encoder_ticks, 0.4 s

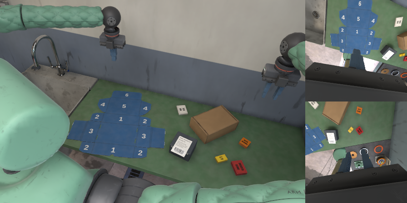R joints -12 114 15 106 113 -85 20, 638 -596 531, 0 0 -100, 0 -100 0, 30. L joints 107 36 -101 100 103 -87 65, 781 97 455, 0 0 -100, 5 -100 0, 0. Torso joints 865. Base. Camera -113 -320 1111, 70 16 -70, 27 -96 4
1909,3348,2216,3251,3335,1082,2281,30,3264,2455,903,3184,3221,1060,2792,0,865,0,0,2048

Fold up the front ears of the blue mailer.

1909,3348,2216,3251,3334,1082,2280,0,3218,2538,854,3325,3143,1129,2872,0,865,0,0,2048
